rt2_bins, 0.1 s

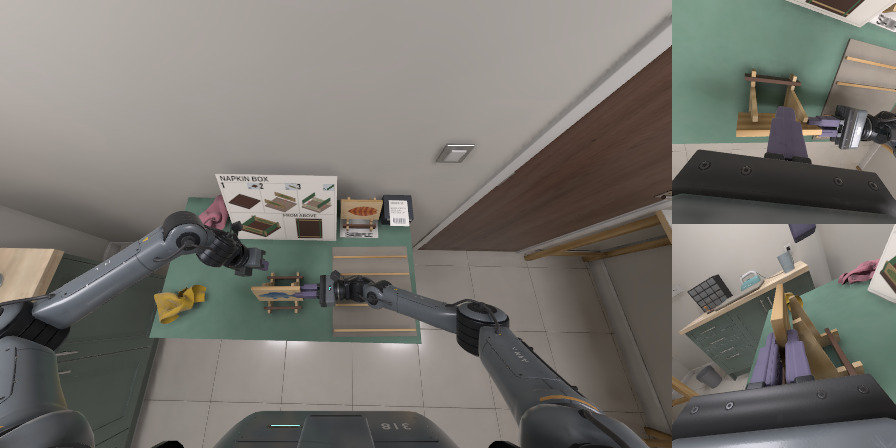R 289 125 973, -3 100 -7, 97 1 -26, 11. L 361 227 1068, 0 -26 -97, 1 -97 26, 0. Base. Head 0 69. Camera 216 0 1802, 36 0 -93, 0 -100 0

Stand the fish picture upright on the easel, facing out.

0 128 128 127 128 128 128 254 128 128 128 128 128 128 254 128 128 128 128 128
